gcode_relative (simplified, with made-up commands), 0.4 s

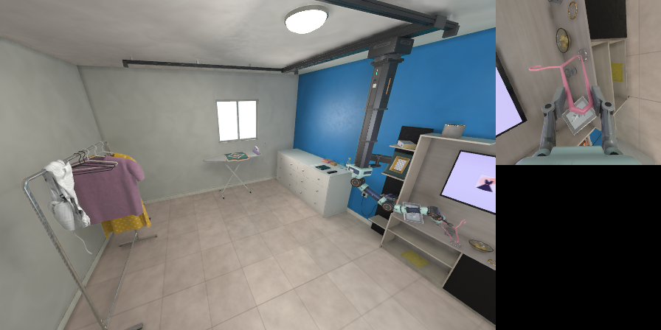R 412 -577 862, 74 -5 -67, -67 5 -74, 44. Base. Camera -1551 -1435 1938, 17 92 -36, 98 -19 -2

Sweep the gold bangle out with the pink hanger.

G91 G1 X0.3 Y-0.4 Z-21.7 A0.0 B0.0 C0.0 S35.1
